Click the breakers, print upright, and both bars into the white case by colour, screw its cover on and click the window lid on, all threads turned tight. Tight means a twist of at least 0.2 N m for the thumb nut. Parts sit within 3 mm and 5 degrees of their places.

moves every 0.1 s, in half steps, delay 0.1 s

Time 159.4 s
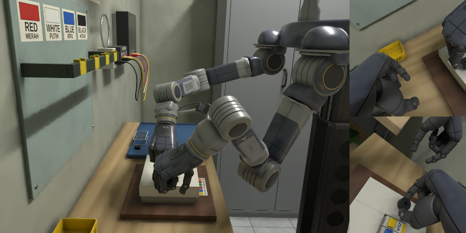C515 R499593442500600500495500400009t515532624i516565625m506545564r490542556l478541551e524542540 L501587408501597526600500498022t515479624i515428625m506456574r490460566l479461560e561587437

R503502503
Rt503515496m500500499r499501500
hold
hold
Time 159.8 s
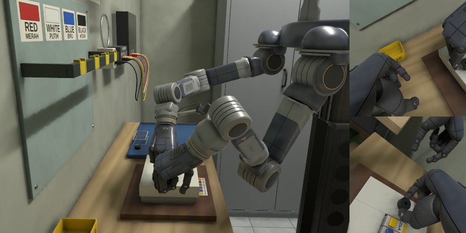C515 R499594442500600500495500400009t516531624i516565625m506545563r490543556l478541551e524542540 L501587408501597526600500498022t515479624i515428625m506456574r490460566l479461560e561587437

hold
hold
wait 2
R503502503
R503506503500506500500
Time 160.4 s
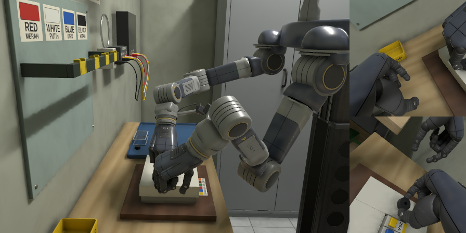C515 R499594442500600500495500400009t516531624i516565625m506545563r490543556l478541551e524542540 L501587408501597526600500498022t515479624i515428625m506456574r490460566l479461560e561587437

R503506503500530500500
R503502503500556500500
R503500503500570500500e501502506
R503500503500576500500e509524490
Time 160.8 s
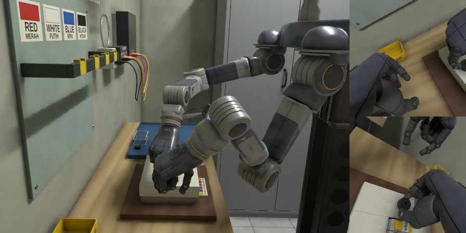C515 R499595442500600501466501406009t515531624i516565625m506545563r490543556l478541551e524542543 L501587408501597526600500498022t515479624i515428625m506456574r490460566l479461560e561587437

R503500501500574500500
R503498501500566500500
R503498501500544500500
hold
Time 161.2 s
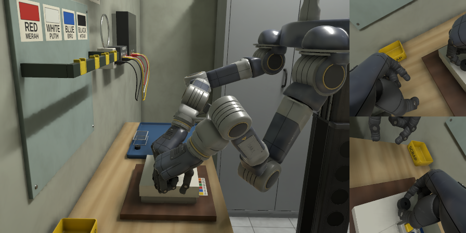C515 R499595442501600500425501434009t515531624i516565625m506545563r490543556l478541551e525545539 L501587408501597526600500498022t515479624i515428625m506456574r490460566l479461560e562587437

hold
Rt502513496i501487496
R503492501t501505499i501495499
R502470504t500499500i500501500
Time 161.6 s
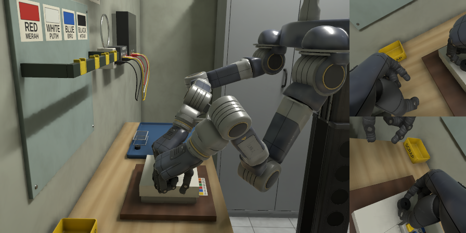C515 R499595442501600500422501437009t515531625i515565625m506545563r490543556l478541551e525545538 L501587408501597526600500498022t515479624i515428625m506456574r490460566l479461560e562587437

R500444509t500498500i500502500
R497422523t500497500i500503500
R492418541t500487500i500512500m500499505r500498503l500499501
R480426565t500488500i500509500m500498507r501497504l501498505e487468551
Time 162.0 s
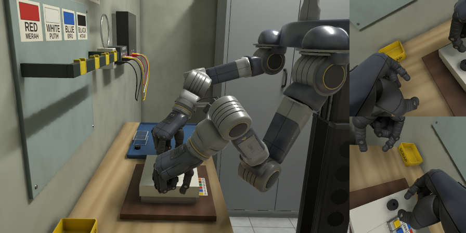C515 R498582445500600500422500437013t515528625i516568625m506545563r490543556l478541551e524541539 L501586408501597526600500498022t515479624i515428625m506456574r490460566l479461560e562587437

R472442586m500498508r500498506l500499504e491476576
R468464601m500500506e501494587
R466480608498500501500m500501504l500500502e510506594
R466492613493498503500i499500500m500501503r500500502e523516608
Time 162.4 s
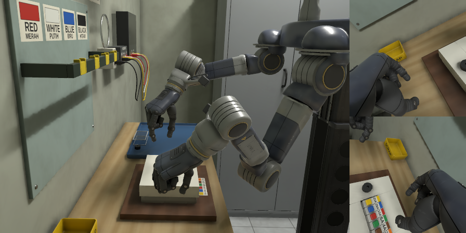C515 R491571464500600500422500437027t515518625i516576625m506543572r490540562l478540556e523537555 L501587408501597526600500498022t515479624i515428625m506456574r490460566l479461560e562587437

R468496612484496509500r500500502l501500502
R470502611471494519500r500500502
R473508610461492530500r500500502l501500502 L502498504
R476514606458490540500r500500502e632598608 L500498515497492499500
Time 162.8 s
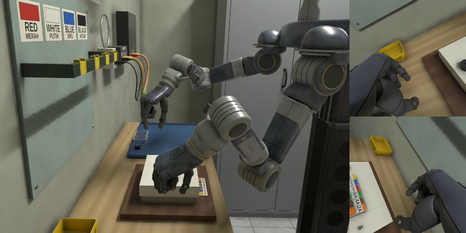C515 R484571488489598483426481436028t515517625i515576625m506543574r490540564l478540558e533545581 L501587408501597526600500498022t515479624i515428625m506456574r490460566l479461560e562587437

R477518602462490543500e635578585 L501498528495484498500
R475522603477490538500l500499501 L502498534493478494500
R470526602494492531500 L499498538492474492500
R466532602506492524500 L499500538493472494500
